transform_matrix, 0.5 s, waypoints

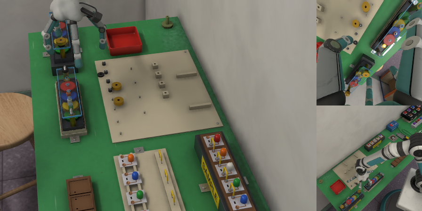R 481 136 138, 0 0 -100, -78 62 0, 122, tips 0 -72 147, 113 -37 129, 40 55 147, -40 55 147, -113 -37 129. Base. Camera 64 -922 904, 41 63 -66, 85 -53 1
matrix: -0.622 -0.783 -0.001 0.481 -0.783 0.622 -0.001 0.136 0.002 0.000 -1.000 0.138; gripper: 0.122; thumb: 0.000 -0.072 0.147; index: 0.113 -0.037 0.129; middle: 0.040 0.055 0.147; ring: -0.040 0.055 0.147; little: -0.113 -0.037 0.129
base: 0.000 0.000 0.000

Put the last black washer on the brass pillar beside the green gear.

matrix: -0.815 -0.579 0.004 0.547 -0.579 0.815 -0.003 0.140 -0.002 -0.005 -1.000 0.084; gripper: 0.100; thumb: 0.000 -0.061 0.147; index: 0.113 -0.036 0.129; middle: 0.034 0.046 0.147; ring: -0.033 0.046 0.147
